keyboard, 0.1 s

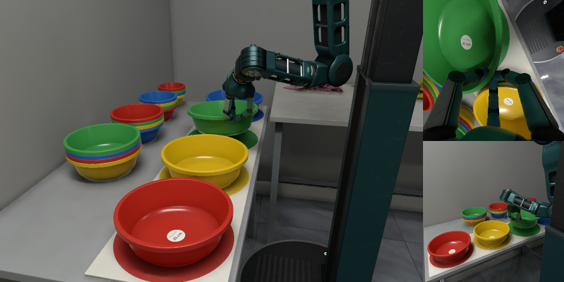R 71 368 1019, -8 96 28, 25 29 -92, 3, tips 0 -18 152, 6 3 148, -4 3 149. Base. Camera 495, 0 40 91, 100 1 0

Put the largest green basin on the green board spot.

> f8 z22
